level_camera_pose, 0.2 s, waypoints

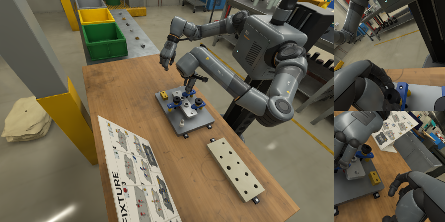R 42 494 746, 0 100 0, -51 0 -86, 24, tips 17 18 107, 26 74 109, 6 44 75, -13 40 66. L 158 524 612, 0 100 1, -39 0 -92, 29, tips 19 -24 123, 26 -69 124, 6 -69 125, -14 -66 121. Base. Camera 626, 5 76 64, 100 -7 0
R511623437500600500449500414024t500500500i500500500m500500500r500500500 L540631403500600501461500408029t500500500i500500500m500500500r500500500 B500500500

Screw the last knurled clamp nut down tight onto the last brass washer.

Rm500501499 L540630403500600500460500408016t500501500i500500499m500501500
